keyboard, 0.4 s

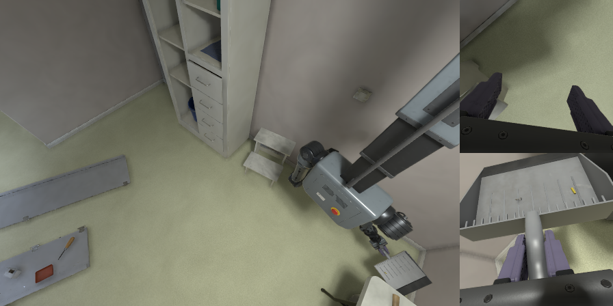R 1187 1585 163, 57 50 -65, -81 45 -37, 26. L 826 1402 783, 13 99 -5, 4 -5 -100, 94. Base. Camera 2073, 2 84 55, 100 -2 0

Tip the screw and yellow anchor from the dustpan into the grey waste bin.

R> a22 f13 s62 i9 e8 l5 x26
